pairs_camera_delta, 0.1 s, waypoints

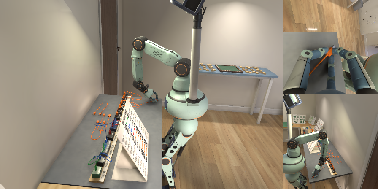R 126 43 1930, 62 51 60, 69 0 -72, 14, tips 0 -16 146, 10 6 147, -14 10 146. Base. Camera 843, 4 -91 -41

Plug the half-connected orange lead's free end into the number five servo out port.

position x=+0 y=+1 z=+0 rotation rx=+0.0 ry=+0.0 rz=+0.3 grip=-7 thumb thumb_x=+0 thumb_y=+2 thumb_z=-2 index index_x=-6 index_y=-4 index_z=-3 middle middle_x=+3 middle_y=-3 middle_z=-2 | base forward=+0 left=+0 turn_left=+0.0
